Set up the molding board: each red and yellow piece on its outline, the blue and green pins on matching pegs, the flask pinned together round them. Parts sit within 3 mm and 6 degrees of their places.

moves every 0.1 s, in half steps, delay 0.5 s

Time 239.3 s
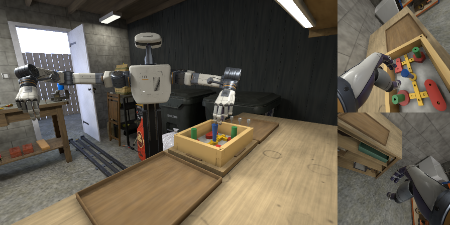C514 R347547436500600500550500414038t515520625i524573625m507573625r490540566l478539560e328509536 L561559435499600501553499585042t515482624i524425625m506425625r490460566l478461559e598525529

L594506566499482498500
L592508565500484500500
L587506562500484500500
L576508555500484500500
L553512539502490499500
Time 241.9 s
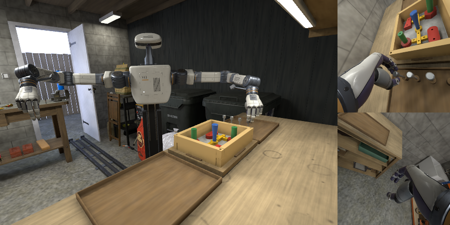C514 R347547436500600500550500414038t515520625i524573625m507573625r490540566l478539560e328510536 L609571469500600500524500597018t515474624i524439625m506442625r490460566l478461559e608518573

Lt500497500i500501500
Lt501492499i499502499m500503499r500500499l501500499
Lt501488498i499504498m500505498r500500497l501500497
Lt501488497i498506497m499505497
Lt501487497i498509497m499507497r500500497l501500497
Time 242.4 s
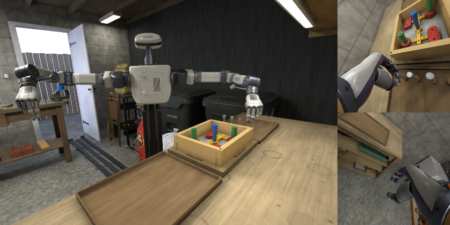C514 R347547436500600500550500414038t515520625i524573625m507573625r490540566l478539560e328510536 L609571469500600500524500597014t515476624i524445626m506449625r490460566l478461559e608518573

Lt500489498i498508498m500506498r500500497
Lt500491498m500503499r500500497l501499498
Lr500500497l500500498
Li499508497r500500497l500500498
Lm500501499l500500498
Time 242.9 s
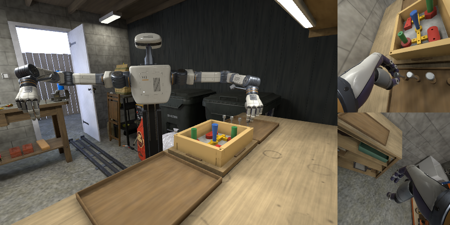C514 R347547436500600500550500414038t515520625i524573625m507573625r490540566l478539560e328510536 L609571469500600500524500597009t515472624i523445625m506451625r490460563l479461557e608518573

hold
Li498507497r499499499l500499499
L501498502
L501488502
L500474500t502490498m500502499r500499499l500499499
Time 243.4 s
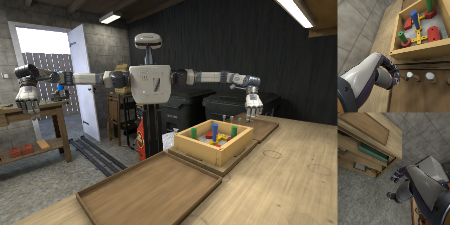C514 R347547436500600500550500414038t515520625i524573625m507573625r490540566l478539560e328510536 L609571469500600500524500597008t514472624i524446626m506453624r491460558l479461553e608518573

L499448498i497508497m500503499
L497428497t502489498i497509497r500498499l500499499
L491414482
L484412465t502488497i498510496
L474426441e499504434
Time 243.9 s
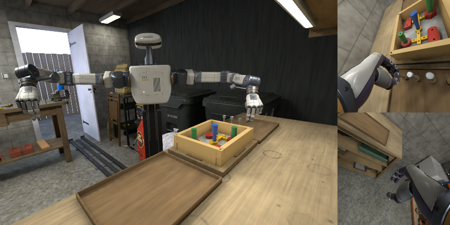C514 R347547436500600500550501414038t515520625i524573625m507573625r490540566l478539560e328510536 L609570469500600500524500597008t514472624i525446626m506452624r490460557l479460552e608517573

L467442424
L460460414502502499500
L460472412502502501500
L461486418
L467500430
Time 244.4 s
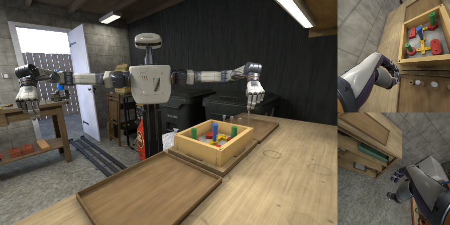C514 R347547436500600500550500414038t515520625i524573625m507573625r490540566l478539560e328510536 L607551465500600500524500597008t515472624i524446626m506452625r490458556l478458551e608517569

L482516459
L494522485500500500500
L500516500
hold
L500500500
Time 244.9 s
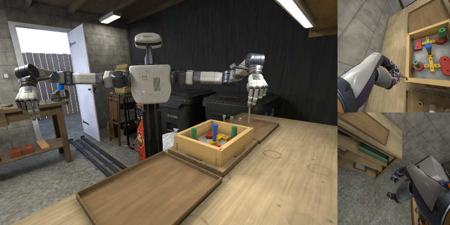C514 R347547436500600500550501414038t515520625i524573625m507573625r490540566l478539560e328509536 L597543444499600502525499597007t515472624i525446626m506452625r490458556l478458551e605519545

hold
hold
L505500503
L510500507
L516502512501500498500
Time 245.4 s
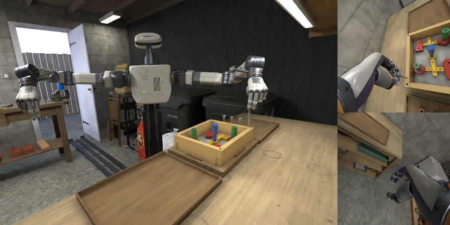C514 R347547436500600500550500414038t515520625i524573625m507573625r490540566l478539560e328509536 L596546440499600502525498597007t515472624i525446626m506452625r490458556l478458551e603520540

L521504515503500497500
L518504513
L515502510502500499500t503488497i497511496
hold
hold
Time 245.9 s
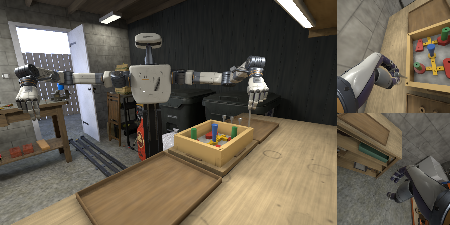C514 R347547436500600500550500414038t515520625i524573625m507573625r490540566l478539560e328509536 L597546441499600502525498597007t515472624i525446626m506452625r490458556l478458551e604520541

hold
hold
L500504500
L500508500
L500512500t503487497m500501500
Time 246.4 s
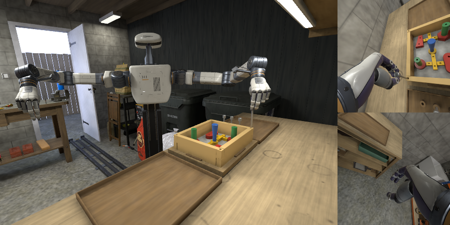C514 R347547436500600500550500414038t515520625i524573625m507573625r490540566l478539560e328509536 L601547444500600504525496597007t515472624i525446626m506453625r490458556l478458551e604520543

L498512501
L500510500
L500508500
L500506500
hold
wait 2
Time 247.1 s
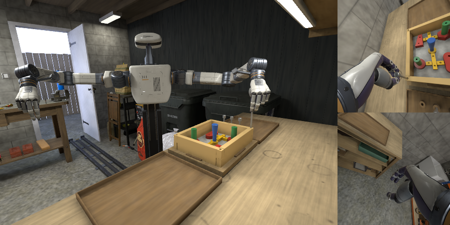C514 R347547436500600500550500414038t515520625i524573625m507573625r490540566l478539560e328509536 L601549444500600504525496597007t515471624i525445626m506452625r490458556l478458551e604521543

L500504500
L500510500
L500518500
L500524500
L500530500e502502506
L500532500
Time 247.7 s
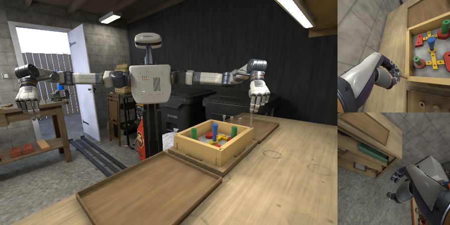C514 R347547436500600500550500414038t515520625i524573625m507573625r490540566l478539560e328509536 L601551443500600504525496597007t515471624i525445626m506452625r490458556l478458551e604521543

L498532501
L498534501
L500534500
L500532500
L500530500
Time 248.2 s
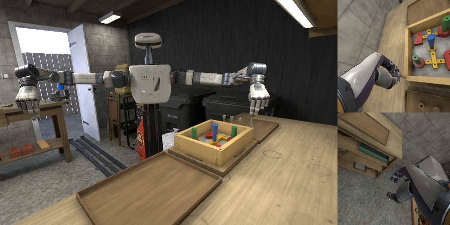C514 R347547436500600500550500414038t515520625i524573625m507573625r490540566l478539560e328509536 L601556443500600504525496597007t515471624i525445626m506452625r490458556l478458551e605522544

L500528500
L500524500
L498516501
L498512501
L500508500
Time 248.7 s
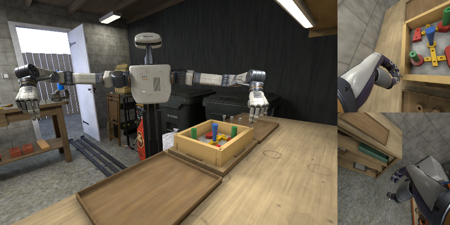C514 R347547436500600500550500414038t515520625i524573625m507573625r490540566l478539560e328509536 L600564443500600504525496597007t515471624i525445626m506452625r490458556l478458551e605524545

L500506500
hold
hold
L500502500t502491498i497509497m500501500
L500500500t501497499i499503499m500501500
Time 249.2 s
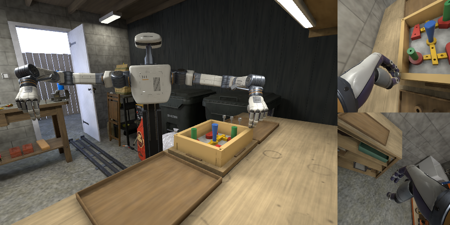C514 R347547436500600500550500414038t515520625i524573625m507573625r490540566l478539560e328509536 L600569444500600504525496597007t515471624i525445626m506452625r490458556l478458551e604526546

L500498500t500501500i500499500m500499500
L499496498t500503500i500497500m500496500
L500490500t500504500i500495500m500494500
L498478501t500515499i500482499m500474499r500500503l500501504
L499454504500502500500t500514500i499481499m500478500r500501504l500501503
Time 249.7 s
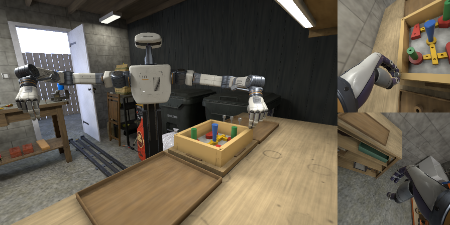C514 R347547436500600500550500414038t515520625i524573625m507573625r490540566l478539560e328509536 L601570444500600504525497597008t515472625i524445626m507452625r490458556l478458551e604526546

L499436511500506500500t500506500i499487499m500483500r500502507l501502506
L502440541500518500500t500497500l500501503
L501462575498530501500r500499503l500500503
L501480598498538501500t500497500i500501500r500500502l500500502
L501488604496542501500r500500502
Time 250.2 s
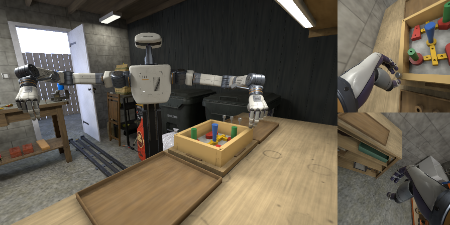C514 R347547436500600500550500414038t515520625i524573625m507573625r490540566l478539560e328509536 L600567444500600504525496597034t515482624i525432626m507435625r490458558l478459553e604525546

L501494602497544503500t500499500
L499500598499542502500l501500501
L500522577499534502500
L501544552501522502500r500501501
L499550525
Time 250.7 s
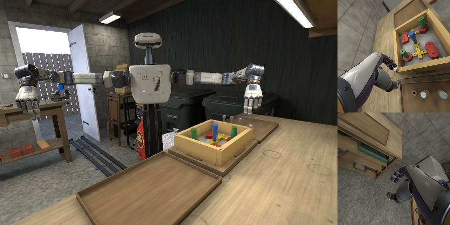C514 R347547436500600500550500414038t515520625i524573625m507573625r490540566l478539560e328509536 L600556459501600502546498589043t515482624i524425625m507425625r490459565l478460558e607521556

L500536508
L500520500
L500508500500502500500
hold
L500500500500500500500
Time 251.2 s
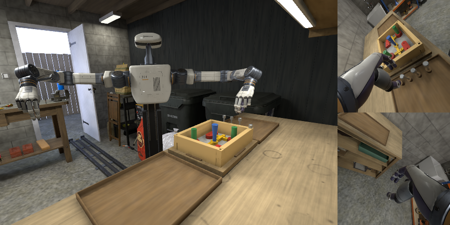C514 R347547436500600500550500414038t515520625i524573625m507573625r490540566l478539560e328509536 L600562478500600500569500572042t515482624i524425625m507425625r490460566l479461559e608516574

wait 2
L500504500t500495500i500505500m500505500
L501512498
L501522498t500495500i500505500m500505500
L501530498t500496500i500505500m500505500
L500528500t500496500i500505500m500505500
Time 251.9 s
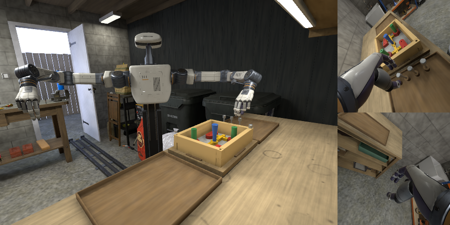C514 R347547436500600500550500414038t515520625i524573625m507573625r490540566l478539560e328509536 L600564478500600500569500572042t515482624i524425625m507425625r490460566l479461559e608517574

L500520500t500496500i500505500m500505500
Lt500496500i500505500m500505500
Lt500496500i500505500m500505500
Lt500495500i500505500m500505500
Lt500495500i500505500m500505500
